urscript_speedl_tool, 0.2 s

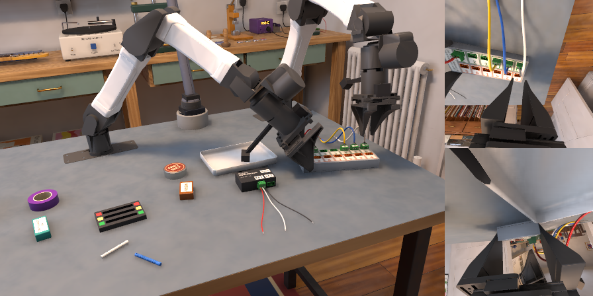R 178 415 827, 73 68 5, -6 -1 100, 70. L 329 356 851, 2 97 -25, 100 -1 5, 21. Camera 431, -2 41 91, 100 5 0

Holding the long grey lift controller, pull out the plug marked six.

speedl(in_tool([0.000, 0.000, 0.000, 0.00, 0.00, 0.00]), a=5) # right
rq_move(52) # right
speedl(in_tool([0.038, -0.009, 0.046, 0.03, 0.08, 0.00]), a=5) # left
rq_move(182) # left
